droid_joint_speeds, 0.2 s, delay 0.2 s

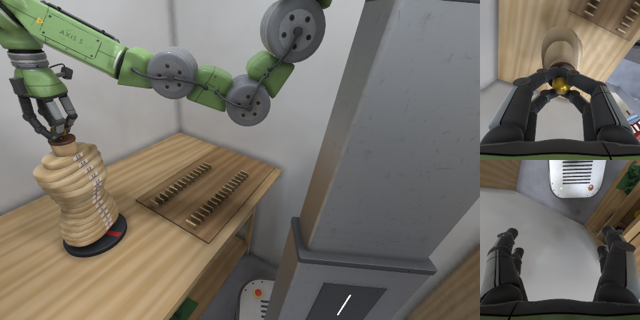R joints -17 -65 66 107 127 139 54, 260 -140 201, 0 0 -100, 0 100 0, 126, tips 18 -74 147, 18 74 147, -18 74 147, -18 -74 147. L joints 97 27 68 19 64 -153 50, 19 730 370, 0 0 -100, -13 -99 0, 0, tips 20 4 144, 18 -6 145, -18 -5 145, -18 6 144. Torso joints 802. Base. Camera -459 277 637, 85 0 -53, 5 -100 8

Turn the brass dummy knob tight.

[0.00, 0.01, -0.01, 0.00, 0.01, -0.01, 0.01, 0.00, 0.000, 0.000, 0.000, 0.000, 0.000, 0.000, 0.000, 0.000, 0.000, 0.000, 0.000, 0.000, 0.00, 0.01, 0.00, -0.01, -0.01, 0.02, -2.02, 1.00, 0.000, 0.000, 0.000, 0.000, 0.000, 0.000, 0.000, 0.000, 0.000, 0.000, 0.000, 0.000, 0.003, 0.000, 0.000, 0.00]
